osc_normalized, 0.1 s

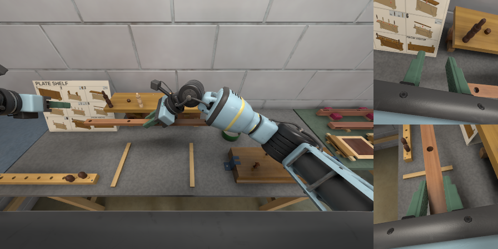R 473 148 1060, 2 79 -61, 100 0 3, 25. L 504 463 1115, 75 -6 -66, -8 -100 1, 35. Base. Head 0 47. Camera 142 0 1400, 68 0 -73, 0 -100 0

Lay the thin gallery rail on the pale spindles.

[0.108, 0.001, 0.100, -0.002, 0.014, 0.005, 0.78, 0.000, 0.000, 0.000, 0.000, 0.000, 0.000, 0.36, 0.000, 0.000, 0.000, 0.000, 0.000]
